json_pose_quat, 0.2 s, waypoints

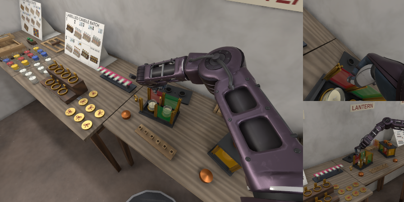R 603 11 107, 2 -1 -100, 85 -52 3, 0, tips 13 32 105, 14 43 105, 6 37 54, -8 36 48, -18 35 44. Base. Head 4 50. Camera 129 4 591, 64 5 -76, 7 -100 0
{"arm": {"position": [0.603, 0.011, 0.107], "rotation": [0.012, 0.872, 0.489, 0.007], "gripper": 0.000, "thumb": [0.013, 0.032, 0.105], "index": [0.014, 0.043, 0.105], "middle": [0.006, 0.037, 0.054], "ring": [-0.008, 0.036, 0.048], "little": [-0.018, 0.035, 0.044]}, "base": [0.000, 0.000, 0.000], "head": [0.069, 0.869]}

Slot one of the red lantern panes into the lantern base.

{"arm": {"thumb": [0.013, 0.037, 0.103], "index": [0.014, 0.041, 0.105], "middle": [0.005, 0.037, 0.054], "little": [-0.018, 0.034, 0.044]}}
